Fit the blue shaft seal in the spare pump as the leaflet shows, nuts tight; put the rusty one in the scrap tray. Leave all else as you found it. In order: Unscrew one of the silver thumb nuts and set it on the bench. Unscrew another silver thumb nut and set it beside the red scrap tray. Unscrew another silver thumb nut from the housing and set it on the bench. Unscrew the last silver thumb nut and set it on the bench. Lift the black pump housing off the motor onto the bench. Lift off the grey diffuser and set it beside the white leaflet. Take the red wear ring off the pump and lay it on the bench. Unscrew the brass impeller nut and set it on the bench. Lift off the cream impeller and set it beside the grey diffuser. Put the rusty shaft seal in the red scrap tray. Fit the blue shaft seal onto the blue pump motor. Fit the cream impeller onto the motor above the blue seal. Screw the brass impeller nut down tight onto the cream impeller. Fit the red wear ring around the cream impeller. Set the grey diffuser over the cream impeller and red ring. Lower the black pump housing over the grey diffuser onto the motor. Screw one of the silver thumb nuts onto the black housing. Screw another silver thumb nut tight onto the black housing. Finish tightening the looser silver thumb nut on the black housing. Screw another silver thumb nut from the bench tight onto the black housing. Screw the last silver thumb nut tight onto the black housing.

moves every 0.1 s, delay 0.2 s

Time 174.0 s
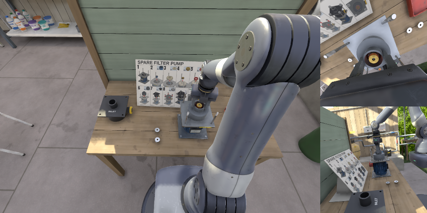C554 R543651360501600500598499480055e538535298

R501499500500500501490
R500493500500500500500
R500485499
R500471499
R501459499
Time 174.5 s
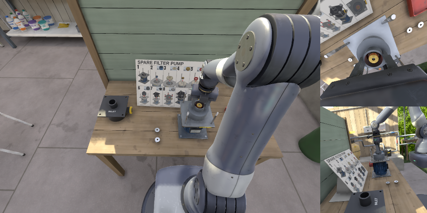C554 R543650360500600500598500480055e538534297

R501449500
R499444500
R491446503
R480453507500499500500
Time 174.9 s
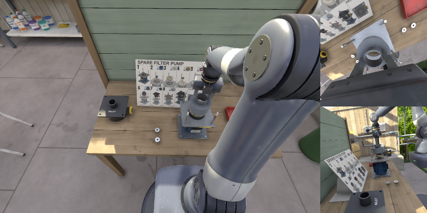C554 R543634360500600500598500480055e537531287

R466463513500498500500
R454475518
R449493520500499500500
R448508520500498501500
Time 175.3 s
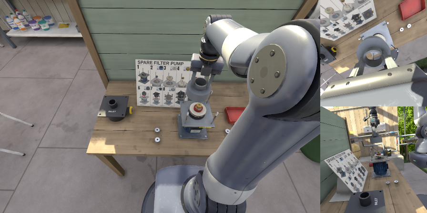C554 R534613363501600500598500481055e535529282

R453524518500498501500
R458537516
R466547512500499501500
R474552509501498501500
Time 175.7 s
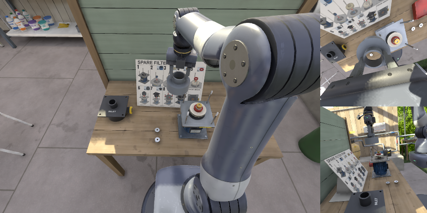C554 R512615371501600500599499484055e529532292

R480556507501498500500
R485557506500498500500
R489558504
R492558503501499501500
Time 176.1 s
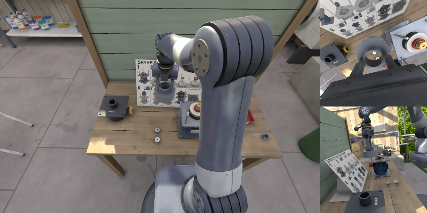C554 R499638376501600500599499486055e522539304

R494559502501498500500
R496559501
R498556500500499500500
R500551499
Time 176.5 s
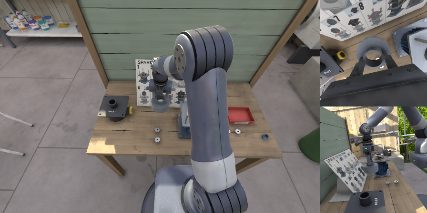C554 R494664377500600500599500489055e516549318

R500536499
R501522499
R501512499
R501506499
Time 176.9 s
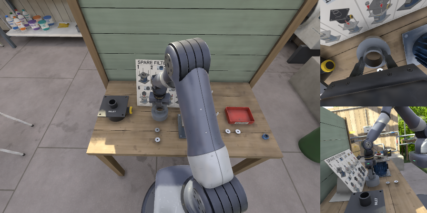C554 R493686377500600500599499490055e511561328

hold
R501502499
hold
hold
R501500499
